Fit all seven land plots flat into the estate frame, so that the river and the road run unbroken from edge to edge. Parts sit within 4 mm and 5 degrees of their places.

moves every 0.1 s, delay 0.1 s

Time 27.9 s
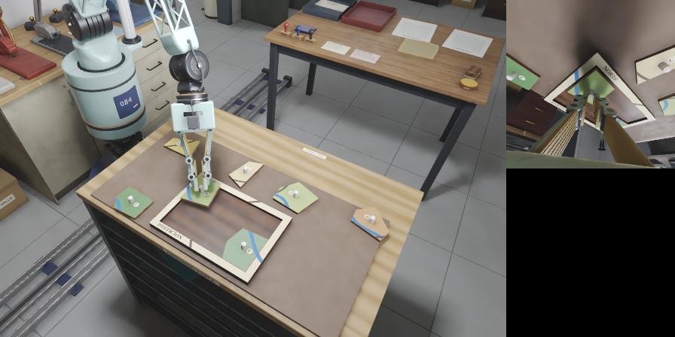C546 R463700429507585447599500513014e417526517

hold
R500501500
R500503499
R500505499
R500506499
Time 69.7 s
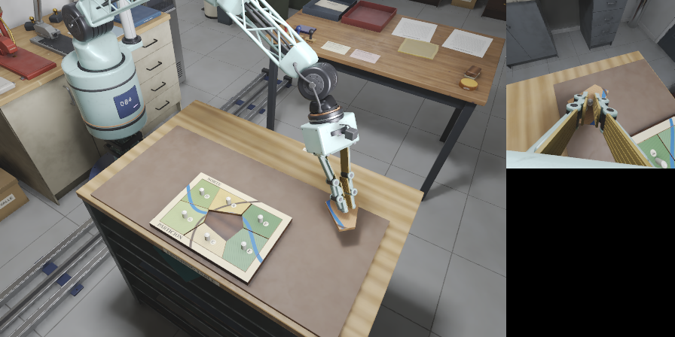C546 R565691403526585453412502453013e457572508

R461501499500530502500
R458500499500533502500
R455500498500534502500
R454501498500535502500
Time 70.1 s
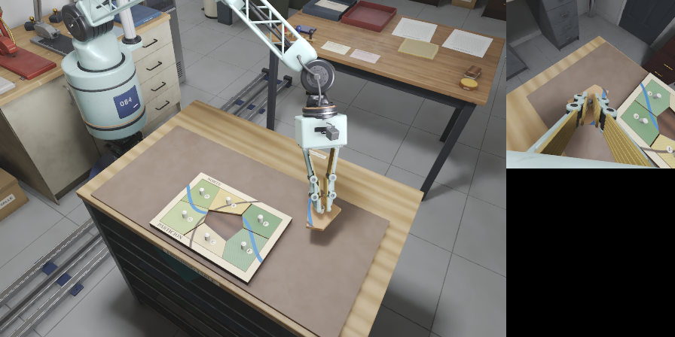C546 R548691403505585447400502494013e458570511

R453501499500535502500
R454501499500535503500
R453502498501535503500
R454502498501536502500
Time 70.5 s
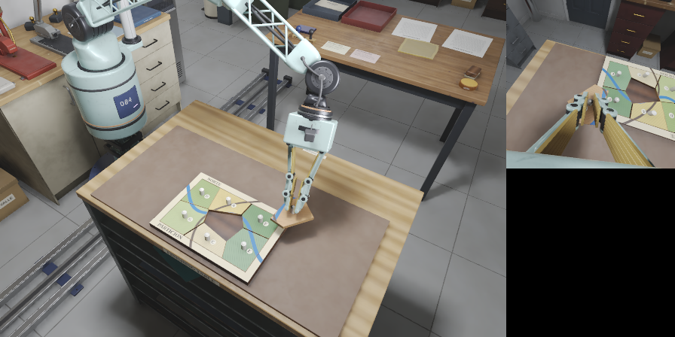C546 R529691402479585452410502543013e459575508

R454501499500535502500
R454501499500535502500
R454502500501535502500
R453502499501534502500
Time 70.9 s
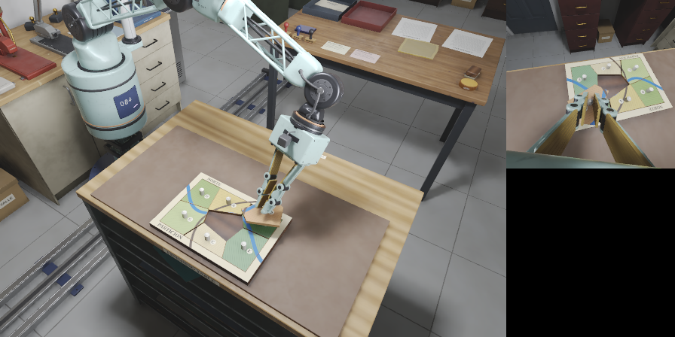C546 R509691402458585469443502582013e457584500

R451502499501532502500
R455507499501524502500
R463514499502514502500
R477519500501507501500
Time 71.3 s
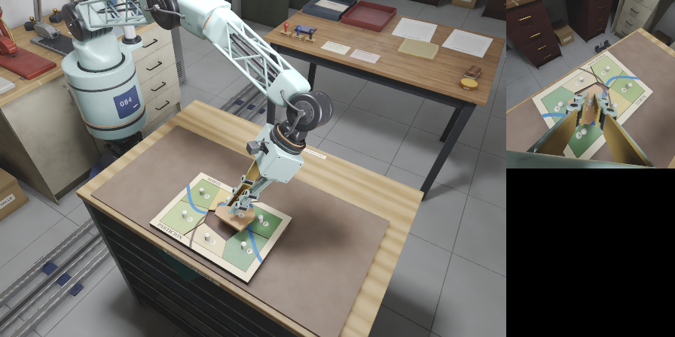C546 R489692401449585490484501599013e451590489

R490521500
R498514500
R500506500
hold
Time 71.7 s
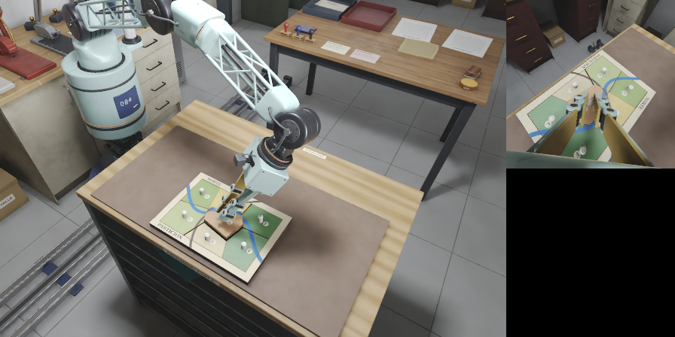C546 R483700401447585495490500599013e449592486

R500499500
hold
R500501500
R501502500
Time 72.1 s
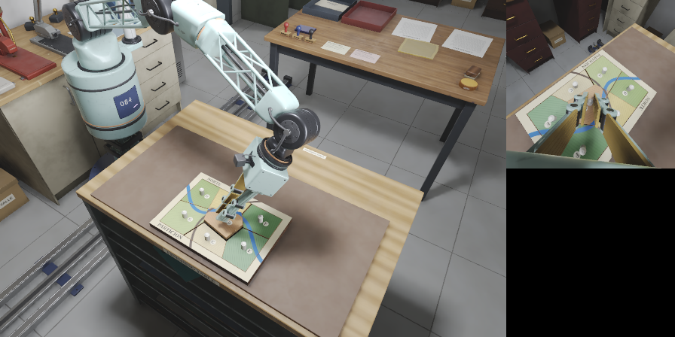C546 R483700401448585494490500599013e449592486

R501504500
R500505500
R500505500
R500505500
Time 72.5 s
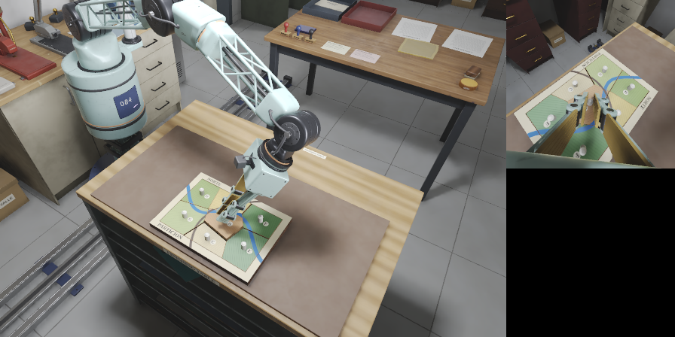C546 R483701401447585494490500599013e449593486

R500506500
R500504500
hold
hold
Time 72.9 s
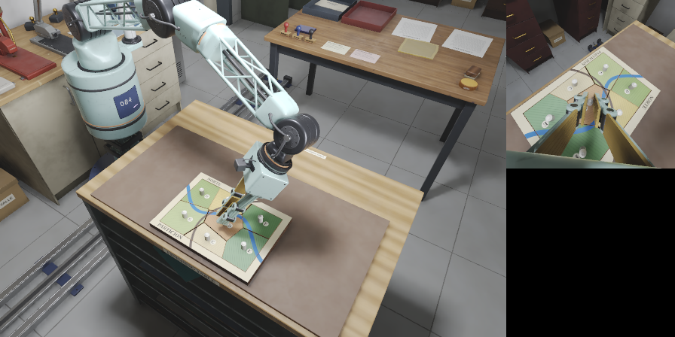C546 R483704401447585494490500599013e449594486

R500500500500500500526
hold
hold
hold
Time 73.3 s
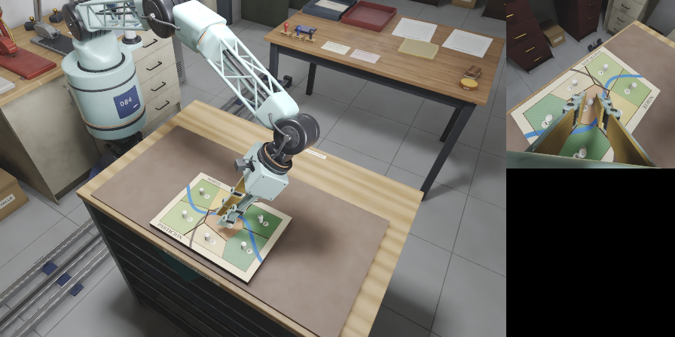C546 R483703401447585494490500599031e449594486

hold
hold
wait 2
R500485500
R500471500500500498500
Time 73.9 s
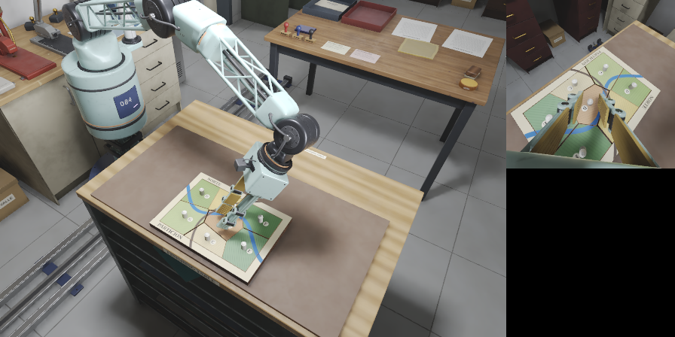C546 R483703401447585494490500599040e449594486

R499467502501500491500
R498473503502500485500
R497474504502500481500
R496476507503500479500
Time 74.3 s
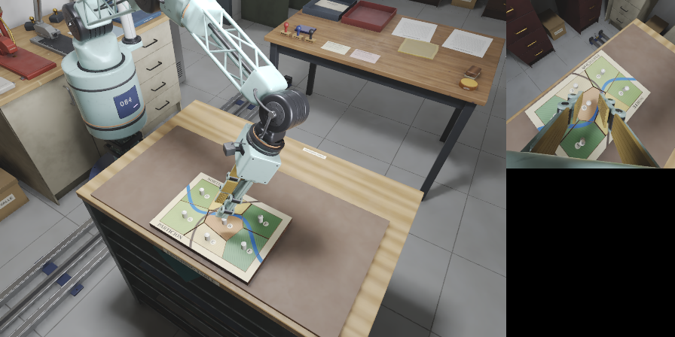C546 R483690402460591495489501599040e443579488

R493477510503500478500
R491478512503501478500
R486476520503501481500
R480476528503500484500
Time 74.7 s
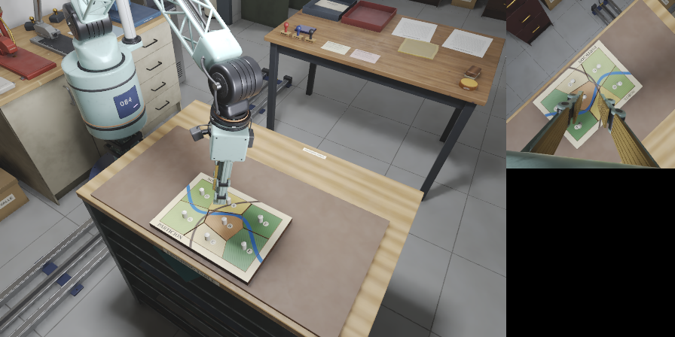C546 R479681407488599498490501599040e425552493

R479477530502500490500
R480480527
R488489517
hold
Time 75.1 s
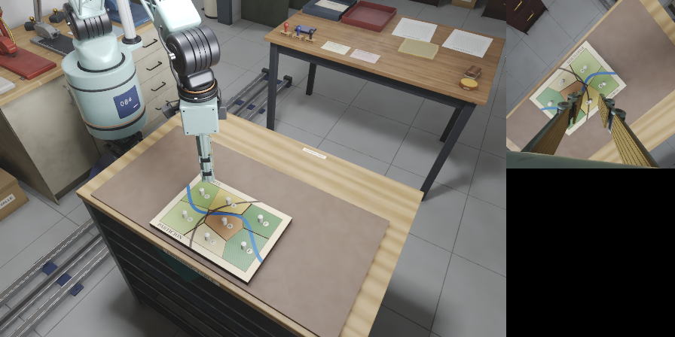C546 R471672419501600498490502599040e410532503

R500501500
hold
hold
hold
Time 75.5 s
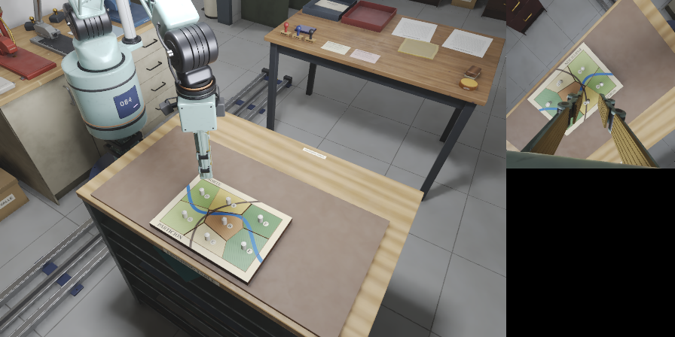C546 R470671419500600499490501599040e409531504

hold
hold
hold
hold
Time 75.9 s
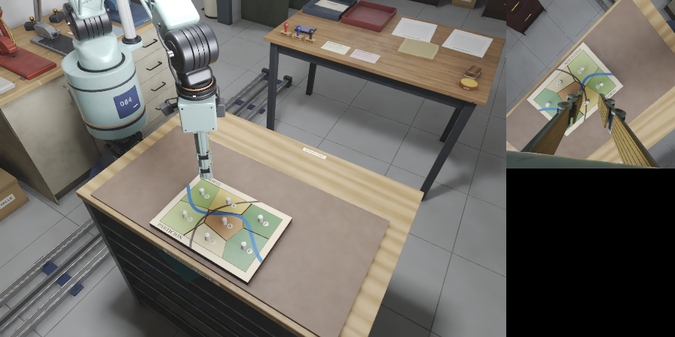C546 R470671419500600500490500599040e409531504

hold
hold
hold
hold
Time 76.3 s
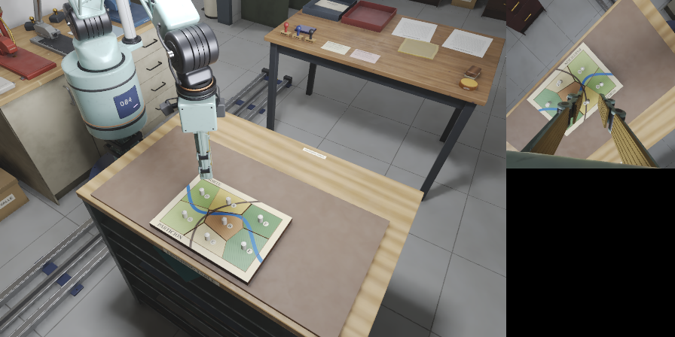C546 R470671419500600500490500599040e409531504

done
